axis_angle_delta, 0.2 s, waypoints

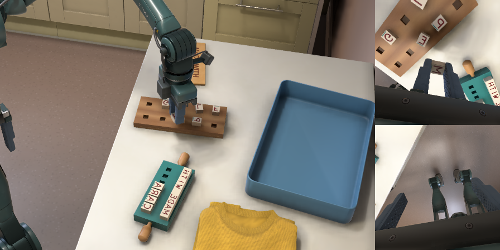R 412 57 325, 0 0 -100, 0 -100 0, 110. L 331 542 82, 0 0 -100, 98 -21 0, 21. Camera 1152 -94 1120, -54 44 -72, 60 80 4

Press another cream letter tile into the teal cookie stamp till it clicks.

right position: 0.0 0.0 0.0
left position: 3.8 -4.1 0.0; rotation: 0.00 0.00 1.00 15.5; gripper: 1.2
